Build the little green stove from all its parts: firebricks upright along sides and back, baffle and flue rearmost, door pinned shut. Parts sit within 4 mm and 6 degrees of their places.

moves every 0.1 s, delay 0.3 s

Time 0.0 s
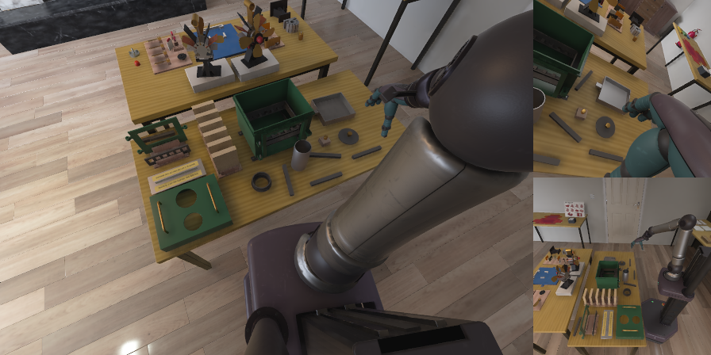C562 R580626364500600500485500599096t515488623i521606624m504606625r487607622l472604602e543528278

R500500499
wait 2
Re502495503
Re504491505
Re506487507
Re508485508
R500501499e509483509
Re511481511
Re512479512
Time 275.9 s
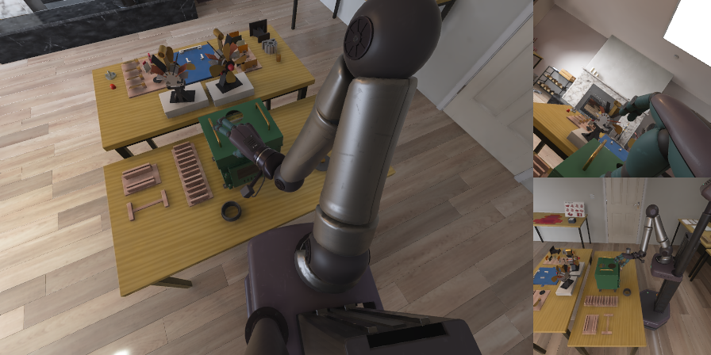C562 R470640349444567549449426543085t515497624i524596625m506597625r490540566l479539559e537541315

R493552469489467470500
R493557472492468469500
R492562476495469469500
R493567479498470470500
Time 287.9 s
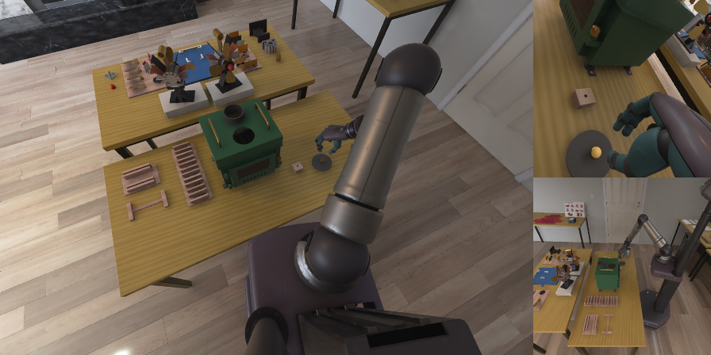C562 R562697384499600500409499541027t515526624i524567626m506568625r490540566l479539560e563570336

hold
R500500499
hold
hold
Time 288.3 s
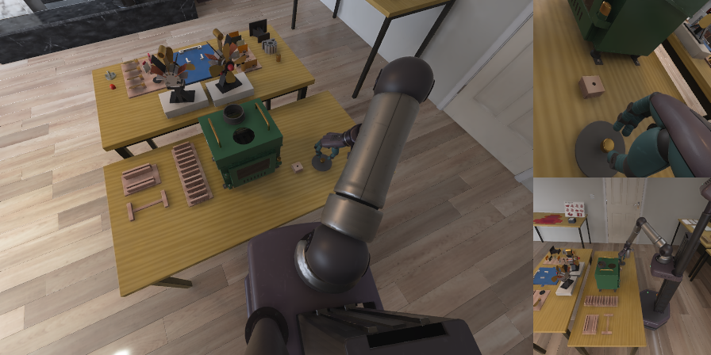C562 R563706384500600500409500542027t515526624i524567626m506568625r490540566l479539560e566578340

hold
hold
R499499499
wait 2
R498505499
R498511499
R498516499
R499518499501501501500
R500517499
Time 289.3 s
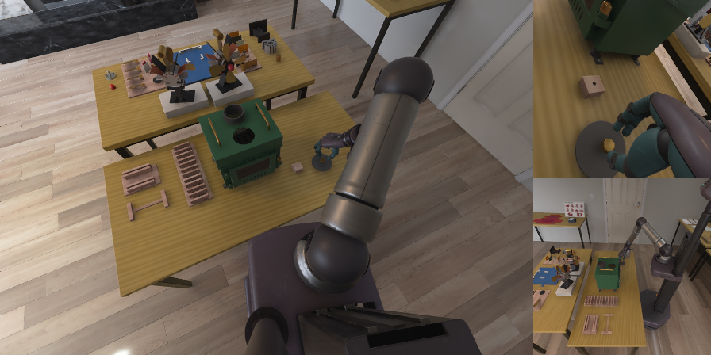C562 R562707383500600500409500542027t515526624i524567626m506568625r490540566l479539560e566578340

R500516499
R500511499500500500500
hold
R500502499
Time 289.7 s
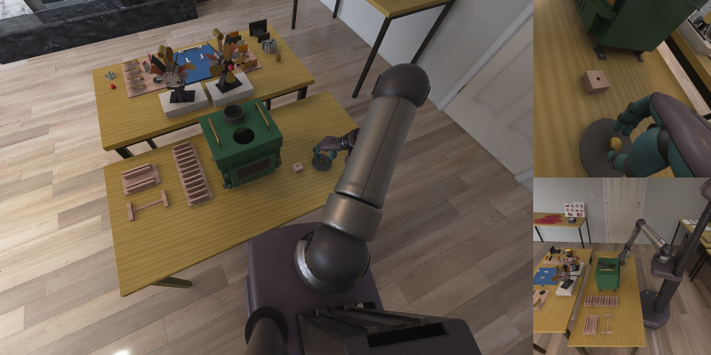C562 R562713383499600500409499542027t515526624i524567626m506568625r490540566l479539560e568582341

hold
hold
hold
Rt500505500i500493499m500495500
hold
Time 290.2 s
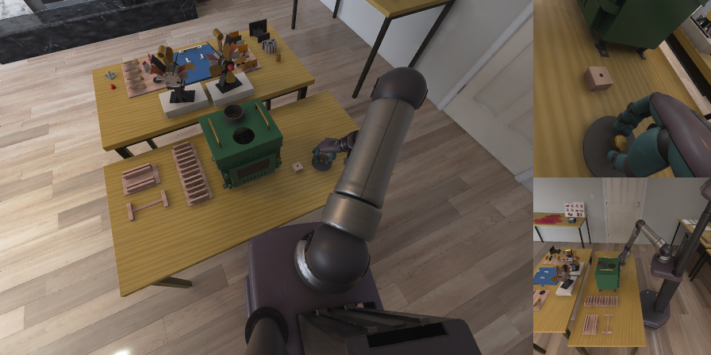C562 R562715383499600500409499542027t515526624i524567626m506568625r490540566l479539560e568585342

Rt500505500i500494500m500495500
Rt500499500i500496500m500495500
Rt500499500i500495500m500495500
Ri500494500m500498500
Rt500505499i499498499m500499499
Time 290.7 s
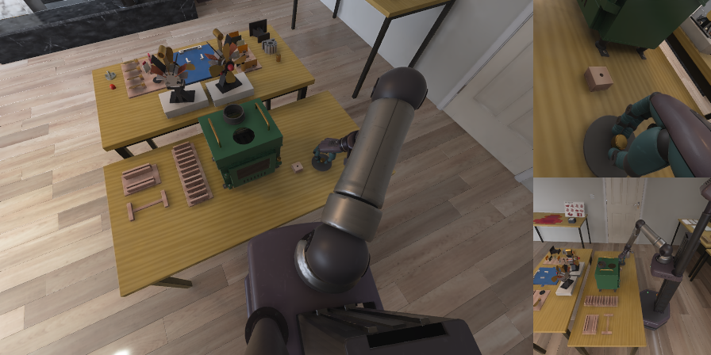C562 R562715383499600500409499542017t515529625i524560626m506562625r490540566l479539560e568585342

Rt501513497i499496498m500496498r500501498l500500498
Rt502520494i498494497m499493497r500500497l501500497
Rt501515496i499494498m499494498r500500497
R499494500i499493498m500493497r500500497l501501497
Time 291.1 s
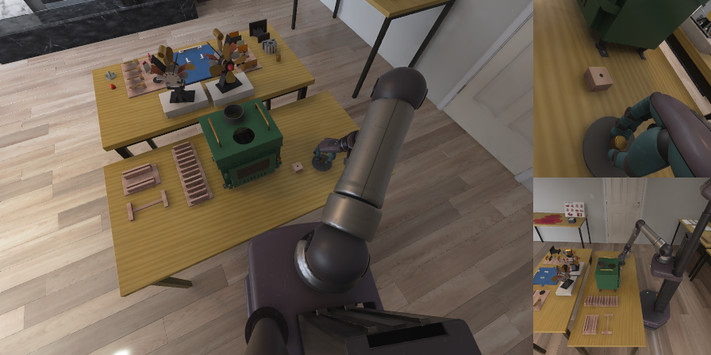C562 R562715383499600500409500542015t515529624i524558625m506560625r490540566l478539559e568585342

R499486500t501514496m500492497r500500497
R499471499t501515496r500500497l500500498
R498455499t502517495i498492497m499491496r500500497l500500498e490464487
R495439498t502519494i498491497m499490496l500500498e485454482
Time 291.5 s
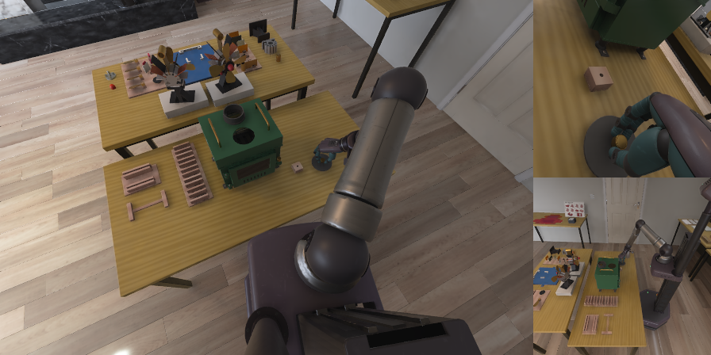C562 R562715383499600500409499542013t515531624i524557625m506560625r490540562l479540556e568585342

R493430499i498491496m500490495r500501497l500501498e480448477
R489426498l500501498e476447474
R485426498
R480427497r500501499l500501499
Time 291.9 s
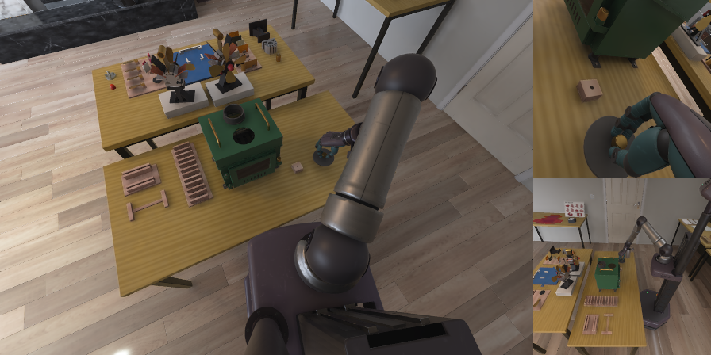C562 R561701383500600500409499542012t515531624i524557625m505560625r490540559l479540553e566576339

R475428496
R470430495
R466432495r499501499l500500499
R460436495
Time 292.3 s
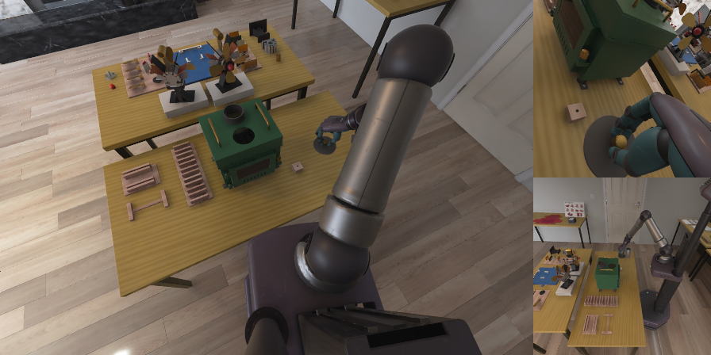C562 R556676383500600500409499542012t515531624i524557625m507560625r490542557l478542552e555555327

R454439495e472467461
R449444494
R445449493
R440456492
